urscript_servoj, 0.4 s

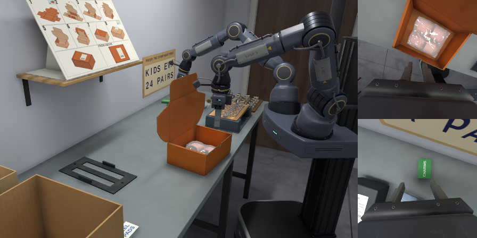R joints 26 46 -13 64 2 43 -30, 583 -533 97, 32 -5 -95, -12 -99 1, 68. L joints 16 31 28 96 -37 65 12, 478 210 185, 0 0 -100, -27 -96 1, 26. Torso joints 490. Base. Camera 719 1262 613, -8 -93 -37, -100 8 3
servoj([0.4548, 0.7991, -0.2266, 1.1109, 0.0285, 0.7487, -0.5291]) # right
rq_move(97) # right
servoj([0.2720, 0.5335, 0.4864, 1.6748, -0.6472, 1.1417, 0.2147]) # left
rq_move(195) # left
set_torso([0.490])
set_base([0.000, 0.000, 0.0000])

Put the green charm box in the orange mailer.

servoj([0.5140, 0.9931, -0.2310, 0.8489, 0.0718, 0.7847, -0.4521]) # right
servoj([0.3263, 0.5784, 0.5308, 1.5643, -0.6759, 1.2075, -0.1462]) # left
set_base([0.000, 0.000, 0.0002])
